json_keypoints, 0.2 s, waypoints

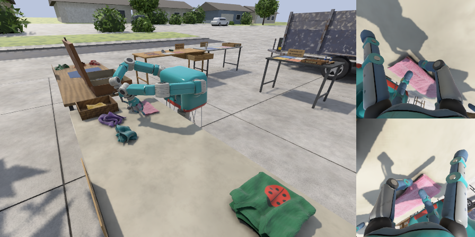R 456 -208 50, -40 1 -91, -91 1 40, 21, tips 0 -17 123, 90 0 114, 0 17 123, -95 0 109. L 455 26 51, -41 0 -91, 91 -1 -41, 21, tips 0 17 123, 92 0 112, 0 -17 123, -92 0 112. Base. Camera 892 1174 640, -50 -72 -49, -82 58 -1
{"right": {"points": [504.0, -209.1, 159.4, 474.3, -208.2, 41.4, 436.7, -207.8, 58.0], "thumb": [0.0, -17.2, 122.9], "index": [89.8, 0.0, 114.0], "middle": [0.0, 17.4, 123.0], "ring": [-95.3, 0.0, 109.4]}, "left": {"points": [504.2, 25.5, 160.5, 474.3, 25.6, 42.4, 436.6, 25.9, 59.2], "thumb": [0.0, 17.3, 123.0], "index": [92.0, 0.0, 112.3], "middle": [0.0, -17.4, 122.8], "ring": [-92.0, 0.0, 112.2]}, "base": [0.0, 0.0, 0.000]}

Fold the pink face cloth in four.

{"right": {"points": [503.2, -209.0, 161.3, 484.2, -208.2, 38.7, 426.8, -208.2, 63.6], "thumb": [0.0, -29.2, 122.9], "index": [94.1, 0.0, 110.1], "middle": [0.0, 29.4, 123.0], "ring": [-95.9, 0.0, 109.0]}, "left": {"points": [503.2, 27.3, 163.3, 480.1, 27.4, 42.5, 430.5, 27.9, 64.1], "thumb": [0.0, 24.3, 123.0], "index": [96.0, 0.0, 108.3], "middle": [0.0, -23.4, 122.8], "ring": [-96.0, 0.0, 108.2]}, "base": [-0.2, 0.0, 0.000]}
